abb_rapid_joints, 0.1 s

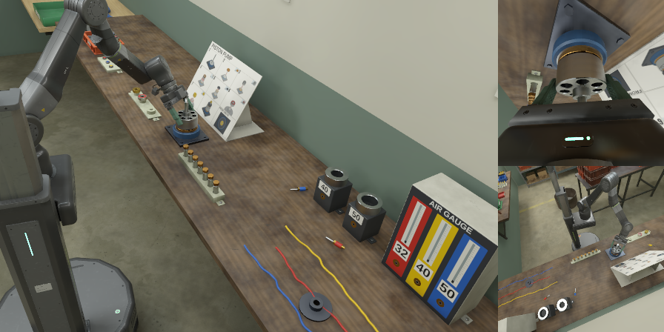R joints 55 52 83 -48 50 -65, 253 -578 83, -41 -40 -82, 69 -72 0, 89. Torso joints 493. Base. Camera -1176 -236 911, 74 -33 -58, -35 -93 8
MoveAbsJ [55.2,52.4,83.1,-48.2,49.5,-65.1], vmax, fine, tool0;
g_MoveTo 89.4;
Set_torso [492.8];
Set_base [0.0,0.0,0.0];

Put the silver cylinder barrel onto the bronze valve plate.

MoveAbsJ [55.3,52.8,83.1,-48.5,49.4,-64.7], vmax, fine, tool0;
g_MoveTo 110.0;
